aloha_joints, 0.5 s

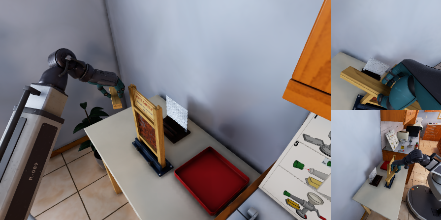R joints -25 121 55 -30 -89 46, 594 158 335, 13 4 -99, 87 -48 9, 25, tips 15 31 123, 21 70 123, 4 72 124, -13 72 120, -27 70 108. Torso joints 444. Base. Camera 229 -440 798, 57 50 -64, 64 -77 -4
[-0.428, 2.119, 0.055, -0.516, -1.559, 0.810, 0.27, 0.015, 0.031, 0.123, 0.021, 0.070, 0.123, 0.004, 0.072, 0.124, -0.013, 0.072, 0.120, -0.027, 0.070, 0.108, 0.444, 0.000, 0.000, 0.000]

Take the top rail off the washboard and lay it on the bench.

[-0.526, 1.871, 0.017, -0.671, -1.367, 1.207, 0.10, 0.011, 0.051, 0.115, 0.021, 0.070, 0.123, 0.005, 0.054, 0.118, -0.012, 0.069, 0.119, -0.027, 0.069, 0.108, 0.444, 0.000, 0.000, 0.000]
